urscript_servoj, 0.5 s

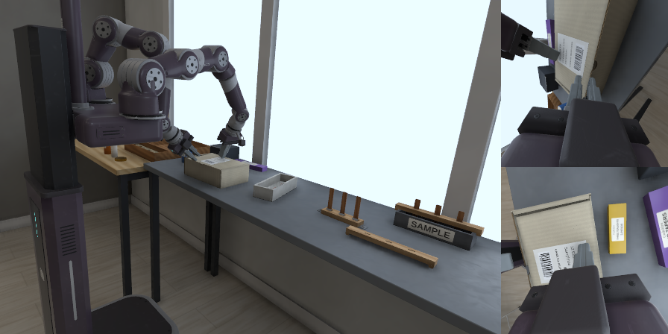R joints -13 73 -5 77 -135 -39 64, 538 25 98, -3 45 -89, 100 6 0, 0. L joints -46 24 67 93 47 -51 -86, 390 25 108, 74 4 -67, -67 -3 -74, 13. Torso joints 799. Base. Camera -382 -1111 445, 67 69 -26, 73 -68 6
servoj([-0.2303, 1.2693, -0.0896, 1.3467, -2.3616, -0.6870, 1.1099]) # right
rq_move(255) # right
servoj([-0.8105, 0.4187, 1.1699, 1.6259, 0.8168, -0.8876, -1.5008]) # left
rq_move(219) # left
set_torso([0.799])
set_base([0.000, 0.000, 0.0000])

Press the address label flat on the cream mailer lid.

servoj([-0.2298, 1.2822, -0.0910, 1.3339, -2.3670, -0.6902, 1.1162]) # right
servoj([-0.7333, 0.5390, 1.2008, 1.5259, 0.7060, -0.8565, -1.4562]) # left
set_base([0.000, 0.000, -0.0001])
